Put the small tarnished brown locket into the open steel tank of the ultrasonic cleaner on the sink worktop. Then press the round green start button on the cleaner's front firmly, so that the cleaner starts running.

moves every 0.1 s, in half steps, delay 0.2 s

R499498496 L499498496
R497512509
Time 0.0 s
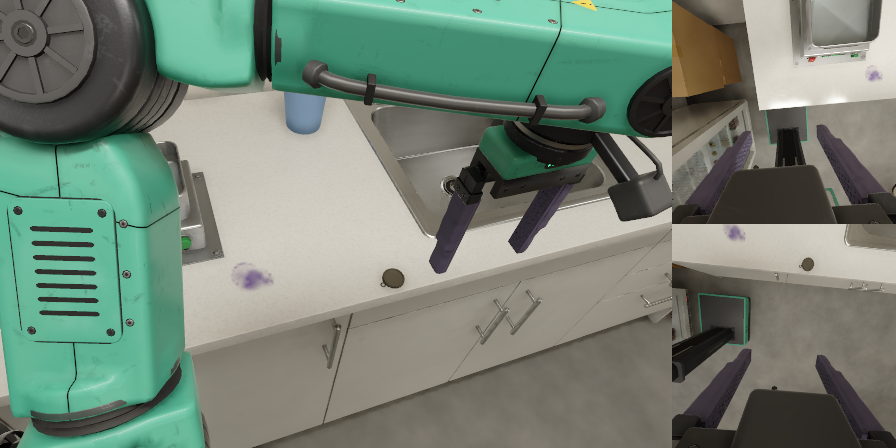C548 R543587319500600500594500534080e471532304 L405577326500600500594500534080e363533266

R498534527500504500497
R497556547502510500500 L498500498
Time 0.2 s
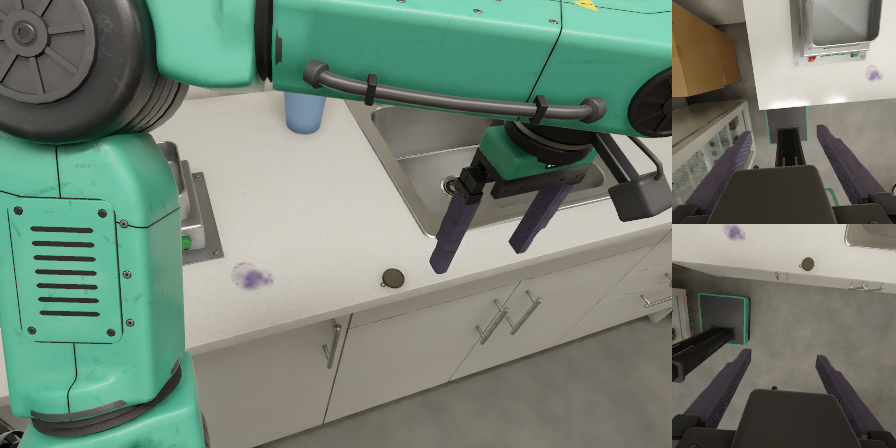C548 R543588320500600500594500534080e471532304 L405577326500600500594500534080e363533266

R498570563504516499493
R497578569504522499500
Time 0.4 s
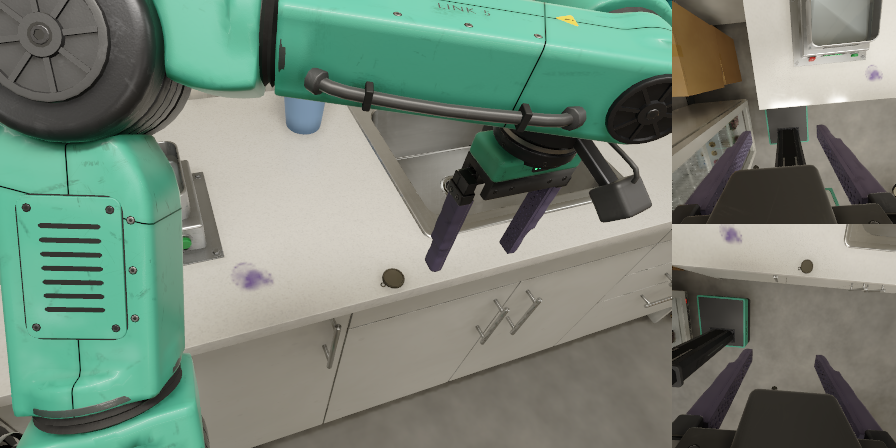C548 R543592323500600500595500532077e471533306 L405577326500600500594500534080e363533266

R497580571506528499493e505536534
R497578571506532499500e509536531
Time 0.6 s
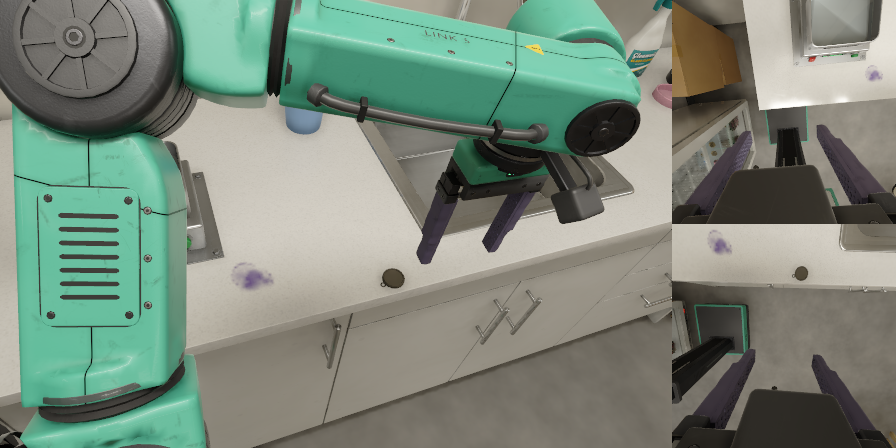C548 R543600331500600501597500526070e471537310 L405577326500600500594500534080e363533266

R497578569508534501495
R497580567508532501500
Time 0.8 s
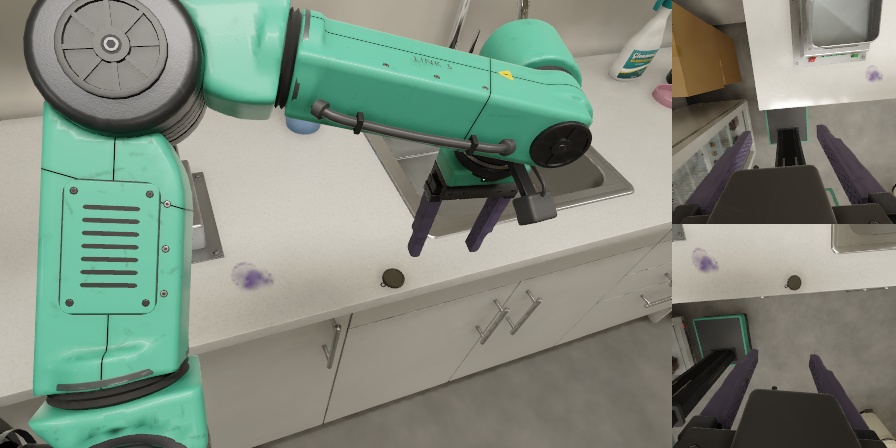C548 R543611341500600502599500512063e473543315 L405577326500600500594500534080e363533266

R498584565506530499500
R498586563506524499500
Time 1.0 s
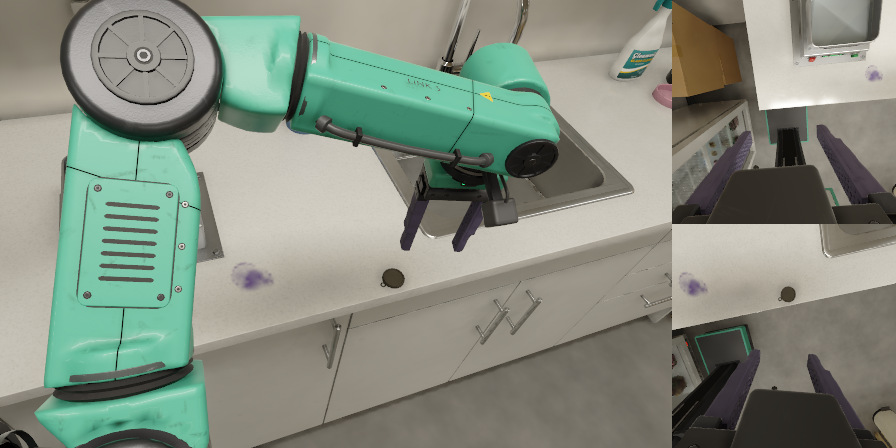C548 R543620348500600504600500500058e474548319 L405577326500600500594500534080e363533266

R497588559506518499500
R498592551504510499500
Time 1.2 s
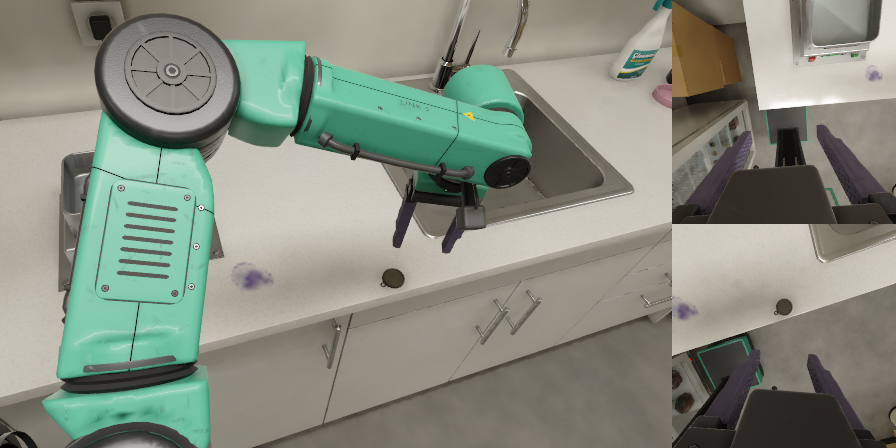C548 R543630355500600505600500490058e476553322 L405577326500600500594500534080e363533266

R498594541
R498584529
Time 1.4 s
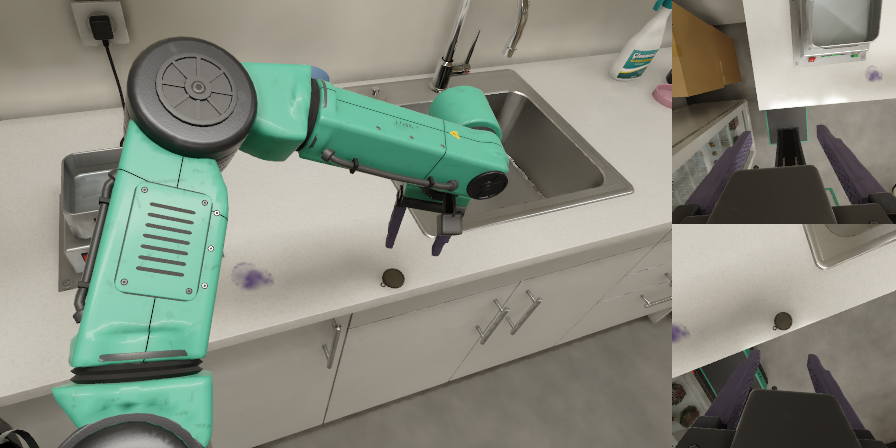C548 R542637360501600506599500486058e477556324 L405577326500600500594500534080e363533266

R498564514
R499538504
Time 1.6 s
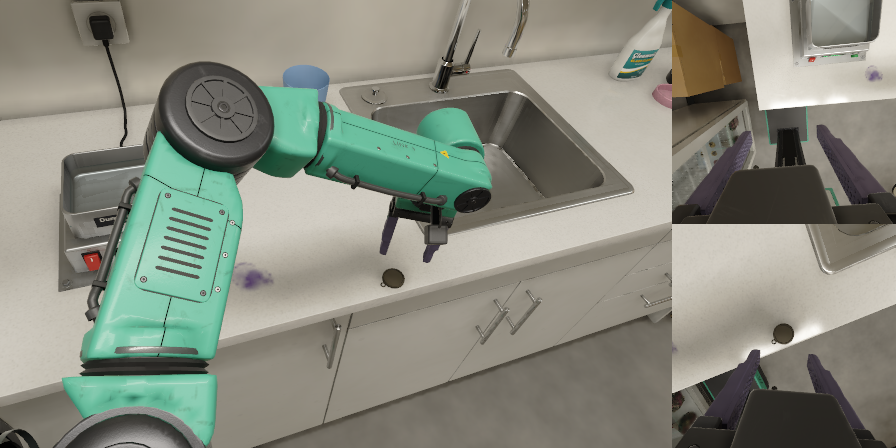C548 R542650365500600506599500486058e480565327 L405577326500600500594500534080e363533266

R498514500
hold
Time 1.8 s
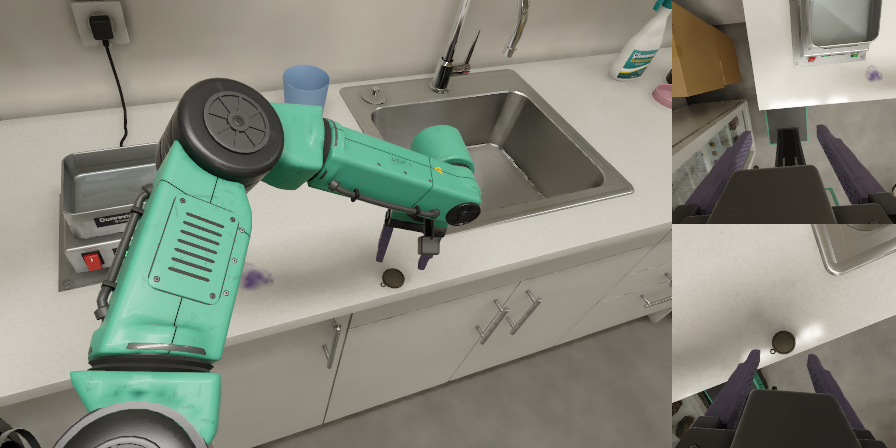C548 R542654365501600506599500486058e481566327 L405577326500600500594500534080e363533266

hold
hold
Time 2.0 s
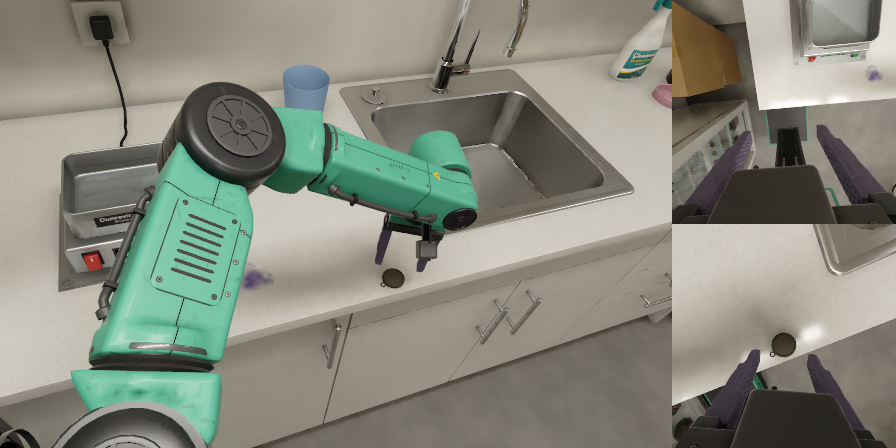C548 R542655365501600507599500486058e481567327 L405577326500600500594500534080e363533266

hold
hold
R499494496
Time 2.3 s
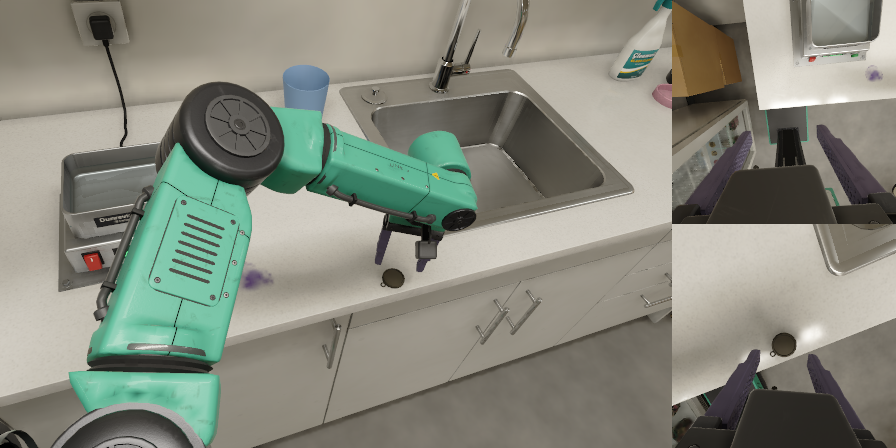C548 R542655365501600507599500486058e481567327 L405577326500600500594500534080e363533266

R497494496
hold
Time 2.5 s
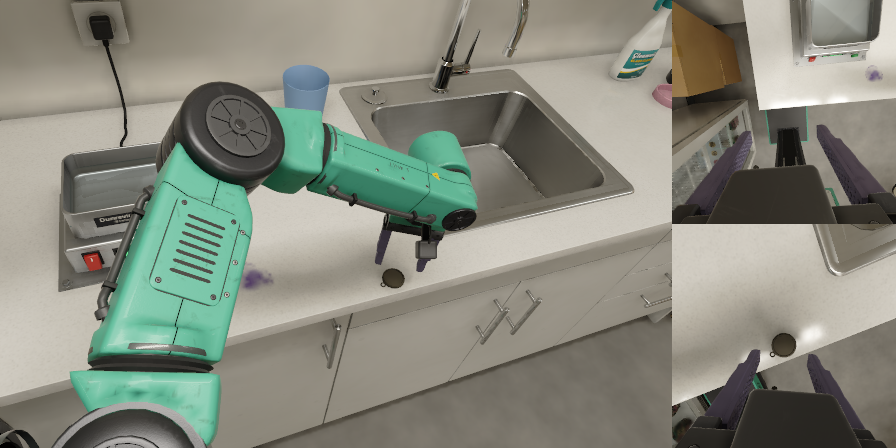C548 R542655366501600507599500486058e481567327 L405577326500600500594500534080e363533266

hold
hold
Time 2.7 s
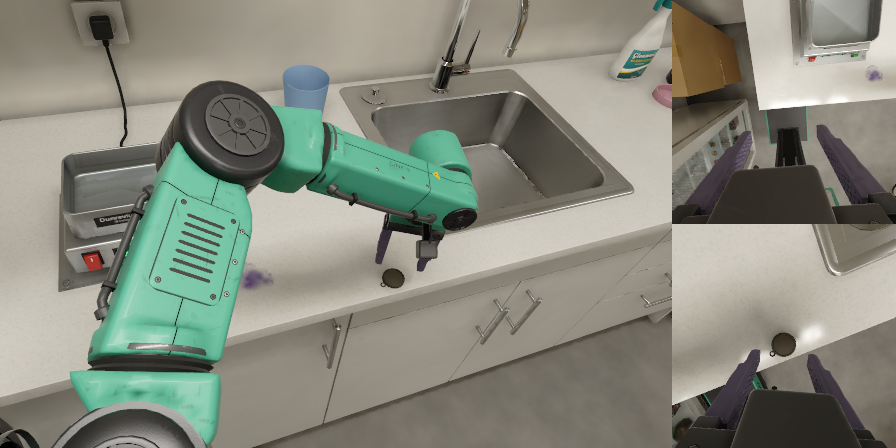C548 R542655365501600507599500486058e481567327 L405577326500600500594500534080e363533266

R500518500
R500536500
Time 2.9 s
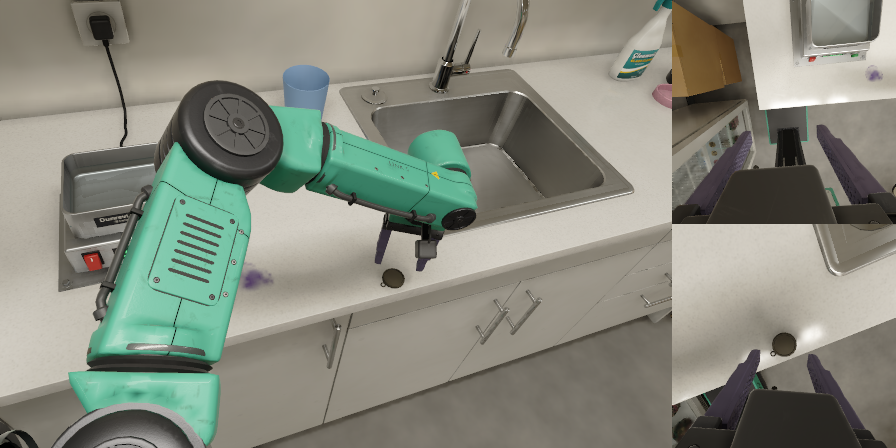C548 R542655365501600507599500486058e481567327 L405577326500600500594500534080e363533266

R500546502
R500546502
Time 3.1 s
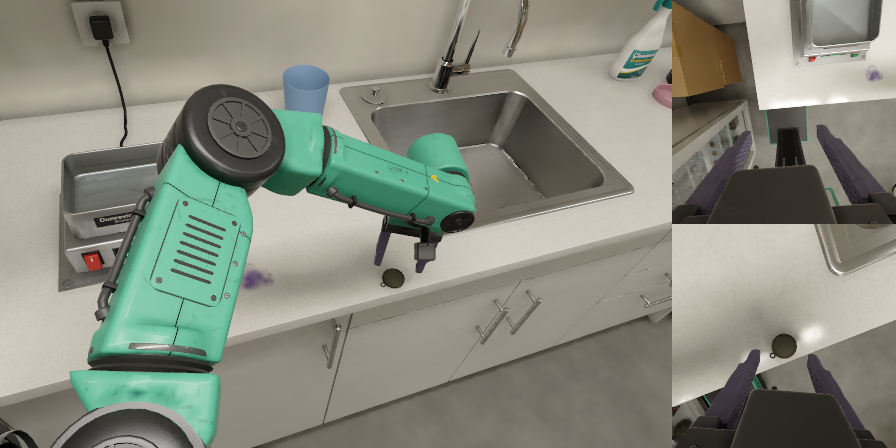C548 R542659366501600507599500486058e482569328 L405577326500600500594500534080e363533266

R500536500e510516500
R498520498502500498460
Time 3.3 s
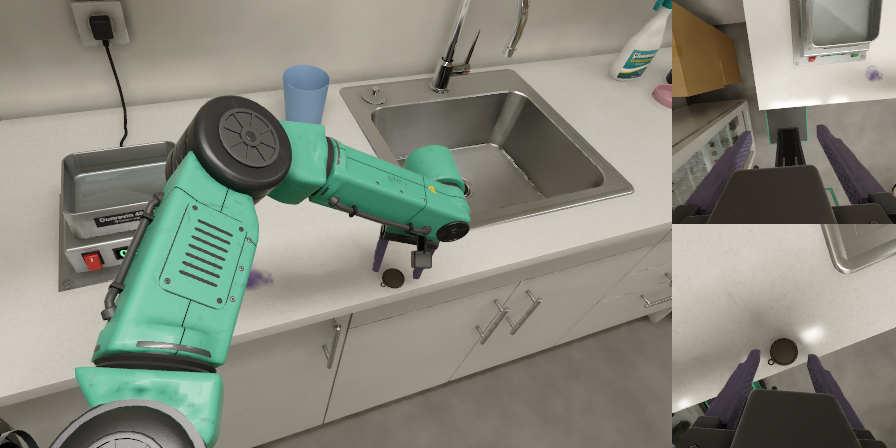C548 R542663366501600507599500486058e483571328 L405577326500600500594500534080e363533266

R497508496502502498460
R497502496500500500460
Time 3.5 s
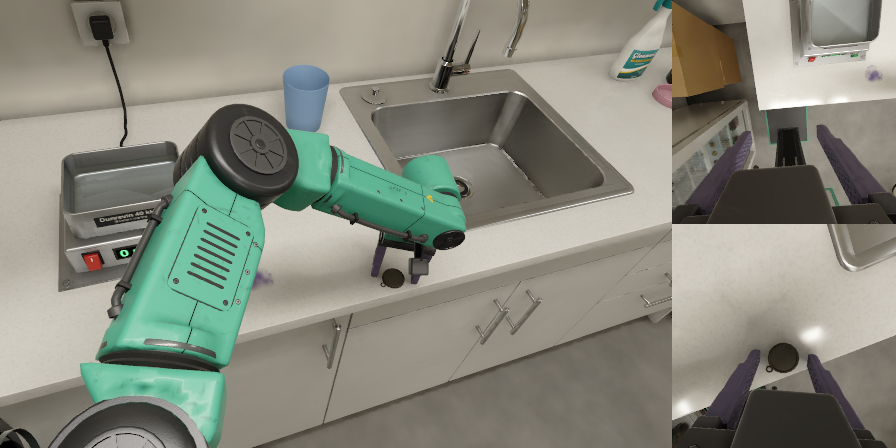C548 R543667367501600507599500486054e484573328 L405577326500600500594500534080e363532266

R500500498500500500490
R500500498500500500490
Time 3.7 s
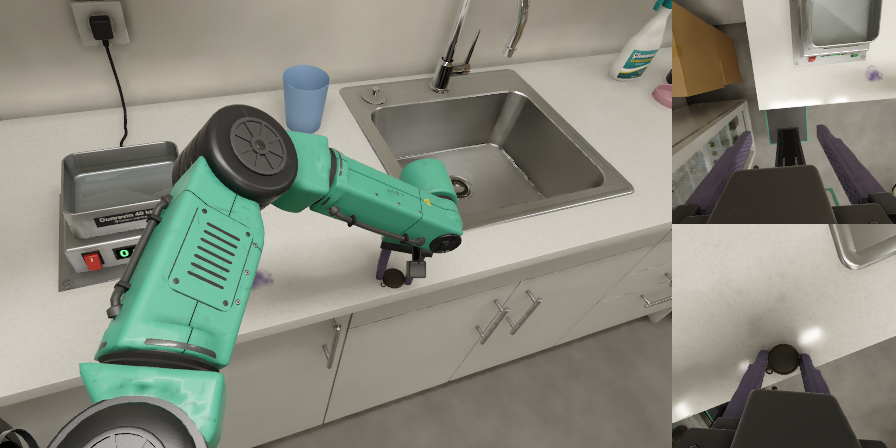C548 R542667366502600507599499485039e484573328 L405577326500600500594500534080e363532266

R500500498500500500490
hold
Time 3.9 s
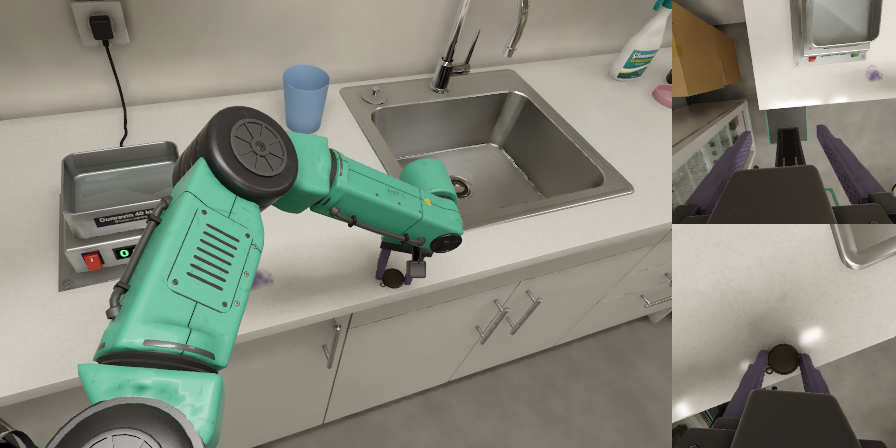C548 R542667366501600507599500485039e484574328 L404577326500600500594500534080e363533266

hold
hold
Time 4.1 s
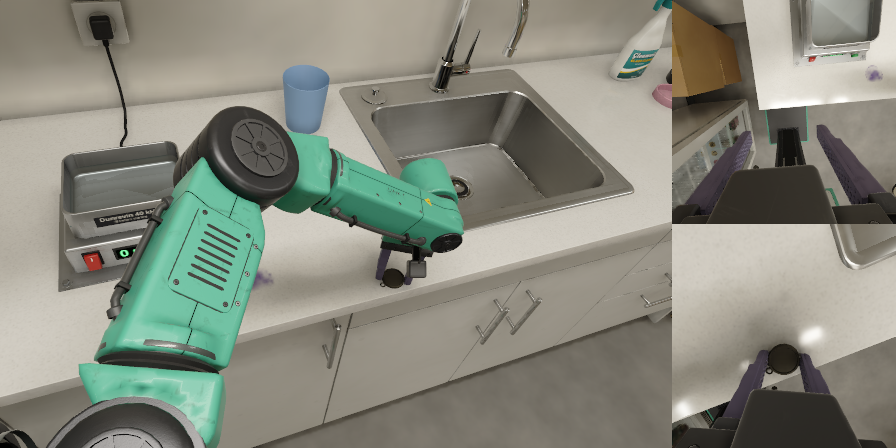C548 R542667366501600507599500485039e484574328 L405577326500600500594500534080e363533266

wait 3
R500472498
R500440498
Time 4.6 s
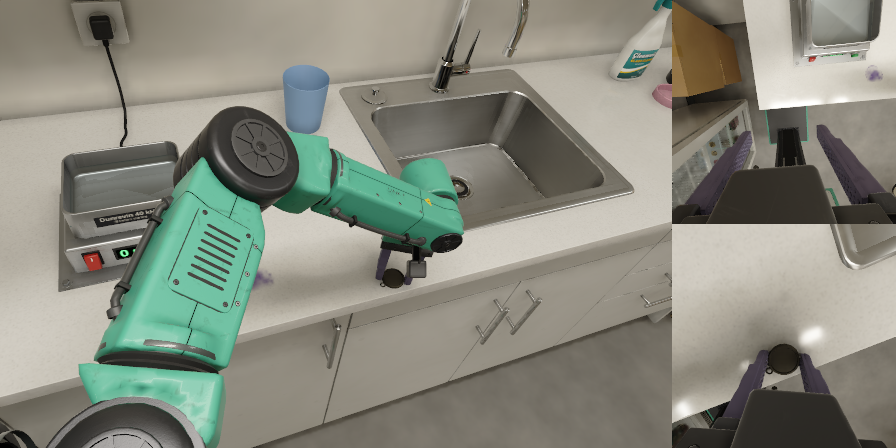C548 R542667366501600507599500485039e484574328 L405577326500600500594500534080e363533266

R496414499
R489400498
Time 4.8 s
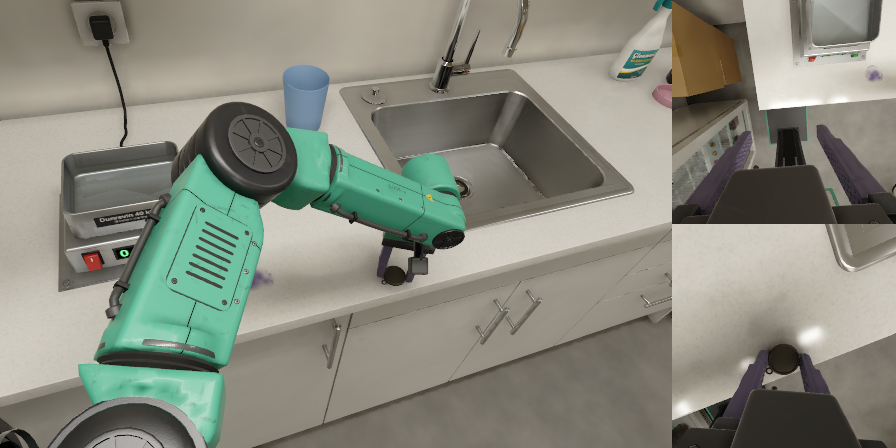C548 R543664367501600507599500485039e484572328 L405577326500600500594500534080e363533266

R476396500
R460402504500498500500
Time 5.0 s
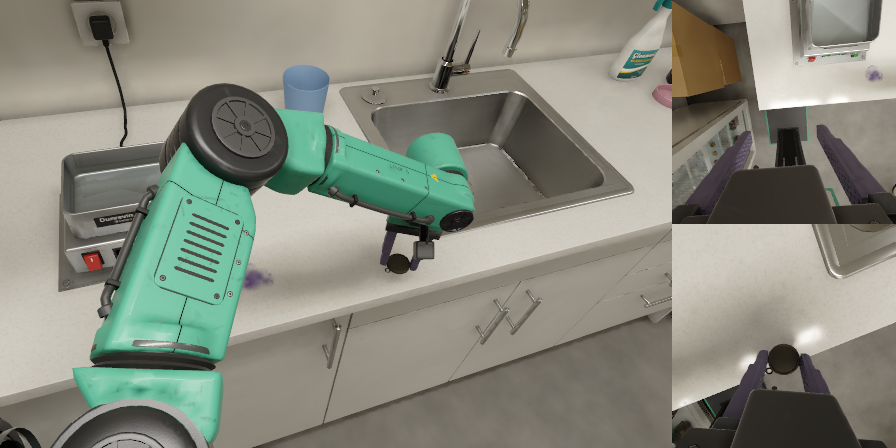C548 R542651367502600507599500486039e480565327 L405577326500600500594500534080e363533266

R439418512500494500500
R422434516498492500500
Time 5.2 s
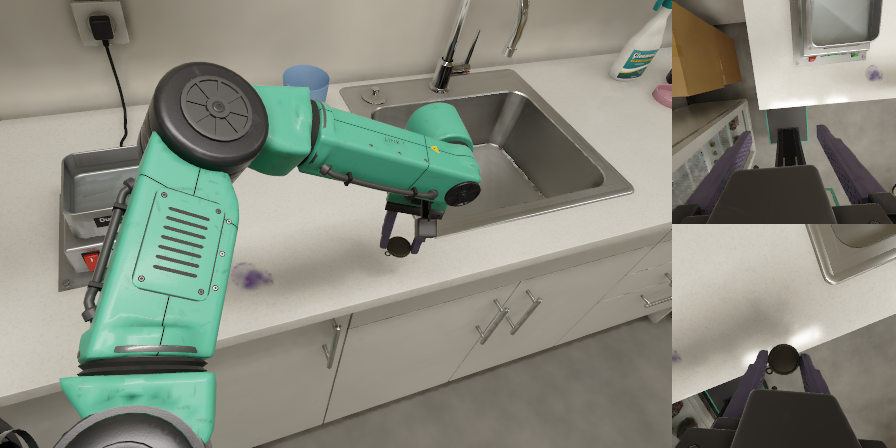C548 R539643367502600508599499486039e478563326 L405577326500600500594500534080e363533266

R408454519498488502500
R400472518498484502500e442484479
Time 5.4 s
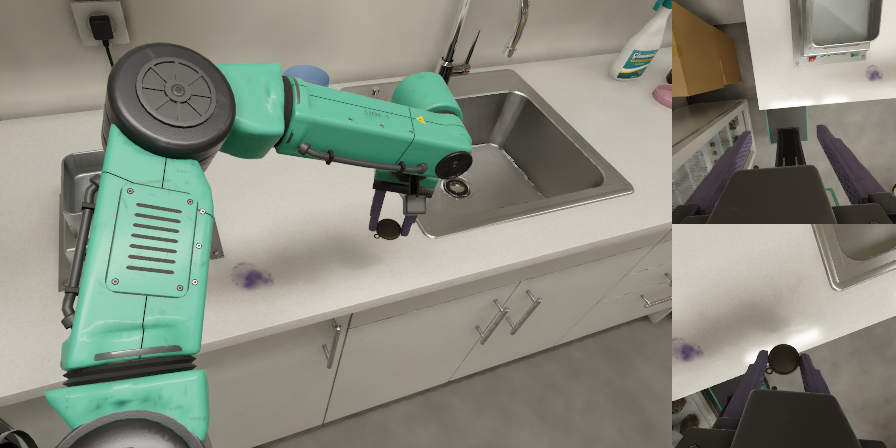C548 R530634369502600508599499489039e469557324 L405577326500600500594500534080e363533266

R396486519500482500500e442490479
R396494519500480500500e442498479
